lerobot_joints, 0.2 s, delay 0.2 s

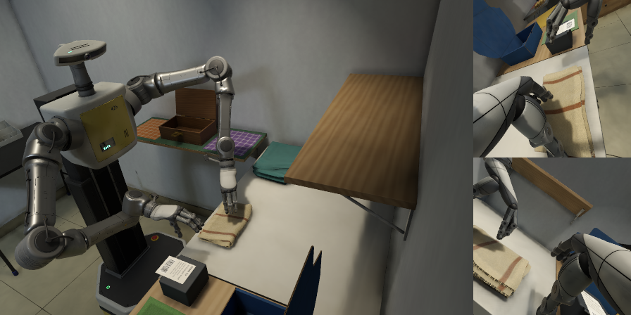R joints 43 52 -94 123 -34 -78 107, 544 -122 97, 56 8 -83, 82 12 56, 98, tips 9 -6 134, 25 108 135, 7 108 136, -12 109 132. L joints 97 46 -134 107 20 -9 82, 586 96 81, -6 10 -99, -52 85 12, 104, tips 9 10 133, 24 -110 136, 6 -113 136, -12 -113 131. Torso joints 726. Base. Camera 1159 -753 904, -44 74 -52, 88 46 -10
{"right_j1.pos": 43.0, "right_j2.pos": 51.6, "right_j3.pos": -93.6, "right_j4.pos": 123.4, "right_j5.pos": -34.1, "right_j6.pos": -77.8, "right_j7.pos": 107.3, "right_grip.pos": 95, "right_thumb_x.pos": 9.2, "right_thumb_y.pos": -6.5, "right_thumb_z.pos": 134.1, "right_index_x.pos": 25.3, "right_index_y.pos": 108.0, "right_index_z.pos": 135.5, "right_middle_x.pos": 6.5, "right_middle_y.pos": 108.3, "right_middle_z.pos": 135.6, "right_ring_x.pos": -11.8, "right_ring_y.pos": 109.2, "right_ring_z.pos": 131.8, "left_j1.pos": 97.0, "left_j2.pos": 45.6, "left_j3.pos": -134.3, "left_j4.pos": 107.5, "left_j5.pos": 20.2, "left_j6.pos": -8.7, "left_j7.pos": 82.3, "left_grip.pos": 100, "left_thumb_x.pos": 8.7, "left_thumb_y.pos": 10.2, "left_thumb_z.pos": 133.0, "left_index_x.pos": 24.4, "left_index_y.pos": -109.6, "left_index_z.pos": 135.7, "left_middle_x.pos": 6.1, "left_middle_y.pos": -112.9, "left_middle_z.pos": 135.6, "left_ring_x.pos": -11.6, "left_ring_y.pos": -113.4, "left_ring_z.pos": 131.3, "t1.pos": 726.3, "forward.pos": 0.0, "left.pos": 0.0, "turn_left.pos": 0.0}

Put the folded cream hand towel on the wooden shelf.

{"right_j1.pos": 43.1, "right_j2.pos": 50.0, "right_j3.pos": -94.8, "right_j4.pos": 122.3, "right_j5.pos": -35.7, "right_j6.pos": -79.3, "right_j7.pos": 107.8, "right_grip.pos": 94, "right_thumb_x.pos": 9.1, "right_thumb_y.pos": -5.8, "right_thumb_z.pos": 134.1, "right_index_x.pos": 25.2, "right_index_y.pos": 108.2, "right_index_z.pos": 135.4, "right_middle_x.pos": 6.5, "right_middle_y.pos": 107.9, "right_middle_z.pos": 135.6, "right_ring_x.pos": -11.7, "right_ring_y.pos": 108.6, "right_ring_z.pos": 131.7, "left_j1.pos": 95.8, "left_j2.pos": 47.7, "left_j3.pos": -132.5, "left_j4.pos": 112.0, "left_j5.pos": 22.8, "left_j6.pos": -18.7, "left_j7.pos": 88.7, "left_grip.pos": 100, "left_thumb_x.pos": 8.9, "left_thumb_y.pos": 10.3, "left_thumb_z.pos": 133.2, "left_index_x.pos": 24.5, "left_index_y.pos": -111.8, "left_index_z.pos": 135.2, "left_middle_x.pos": 5.9, "left_middle_y.pos": -112.8, "left_middle_z.pos": 135.6, "left_ring_x.pos": -11.5, "left_ring_y.pos": -113.5, "left_ring_z.pos": 131.2, "t1.pos": 726.8, "forward.pos": 0.0, "left.pos": 0.0, "turn_left.pos": 0.0}
